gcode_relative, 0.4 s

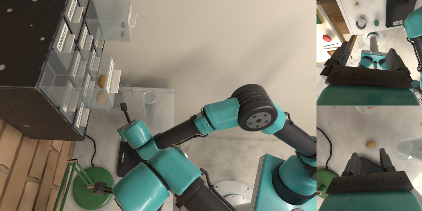R 783 -39 86, 42 -28 -86, -56 -83 0, 51. L 581 210 353, 0 0 -100, 0 -100 0, 94. Camera 536 239 975, 17 -43 -89, -92 -38 1

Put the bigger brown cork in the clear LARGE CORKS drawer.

T1 G91 G1 X5.8 Y-5.2 Z-6.7 A0.0 B0.0 C0.3 S51.0
